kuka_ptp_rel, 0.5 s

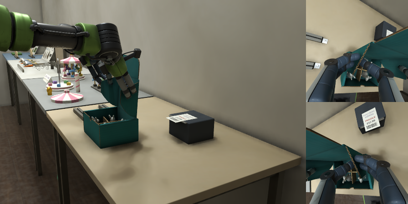R joints -12 -11 93 62 -49 73, 496 -41 178, 50 23 -83, -10 -94 -32, 0, tips 0 -8 142, 12 3 142, -12 12 145. L joints 6 -11 94 65 -65 64, 496 131 178, 50 -23 -84, 10 -94 32, 0, tips 0 9 142, 12 -2 141, -12 -13 145. Torso joints 815. Base. Camera 101 -868 382, 49 83 -25, 86 -50 0

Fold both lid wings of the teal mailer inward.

R: PTP_REL {A1 -4.09, A2 -0.52, A3 -0.70, A4 2.45, A5 14.17, A6 14.26}
R: SET_thumb({thumb_x 0.0, thumb_y -1.6, thumb_z 1.3})
R: SET_index({index_x 0.0, index_y 0.9, index_z 0.7})
R: SET_middle({middle_x 0.0, middle_y 2.3, middle_z 1.3})
L: PTP_REL {A1 -3.67, A2 -1.58, A3 -0.02, A4 5.18, A5 13.46, A6 12.26}
L: SET_thumb({thumb_x 0.0, thumb_y 4.0, thumb_z 3.2})
L: SET_index({index_x 0.0, index_y -4.3, index_z 2.4})
L: SET_middle({middle_x 0.0, middle_y -5.8, middle_z 3.0})
